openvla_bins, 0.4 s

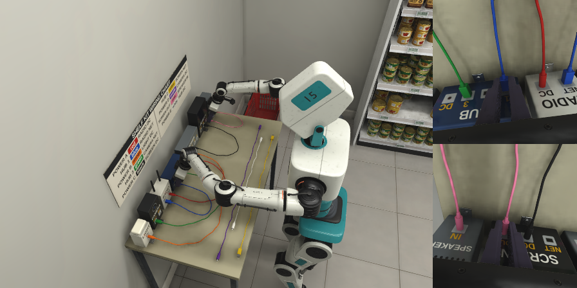R -41 -149 2065, -27 59 76, -31 70 -65, 11. L -192 196 1747, -27 59 76, -31 70 -65, 14. Base. Camera 1431, -6 -69 -72

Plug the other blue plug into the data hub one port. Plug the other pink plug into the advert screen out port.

121 126 130 128 128 128 0 121 126 130 128 128 128 0 128 128 128
